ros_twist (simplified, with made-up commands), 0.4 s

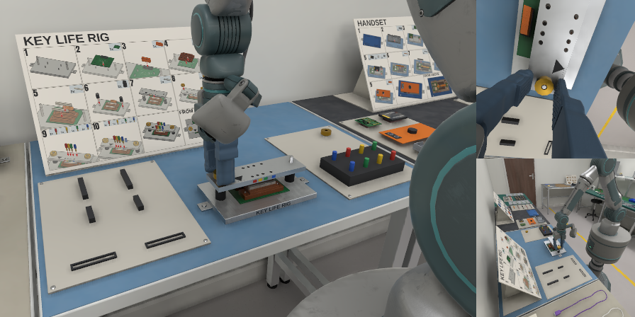R 473 147 64, -8 -2 -100, -94 -34 8, 36. Base. Camera -105 198 396, 88 -11 -45, -12 -99 2

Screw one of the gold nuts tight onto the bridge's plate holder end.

twist: {linear: {x: 0.025, y: -0.022, z: 0.001}, angular: {x: -0.02, y: -0.01, z: 1.98}}
gripper: {position: 0.036}
cmd_vel: {linear: {x: 0.000, y: 0.000}, angular: {z: 0.000}}
